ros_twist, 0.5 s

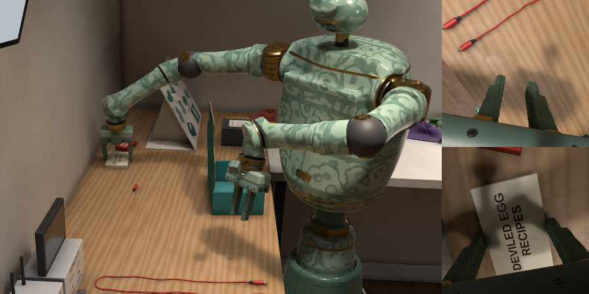R 389 -670 20, -11 -14 -98, -81 58 0, 78. L 457 73 143, 24 3 -97, 9 -100 -1, 28. Base. Camera 1374 1090 874, -59 -71 -37, -78 63 4

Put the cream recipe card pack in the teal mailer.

right_twist: {linear: {x: 0.025, y: 0.136, z: 0.168}, angular: {x: 0.00, y: 0.00, z: 0.55}}
right_gripper: {position: 0.075}
left_twist: {linear: {x: 0.000, y: 0.000, z: 0.000}, angular: {x: 0.00, y: 0.00, z: 0.00}}
left_gripper: {position: 0.028}
cmd_vel: {linear: {x: 0.000, y: 0.000}, angular: {z: 0.000}}
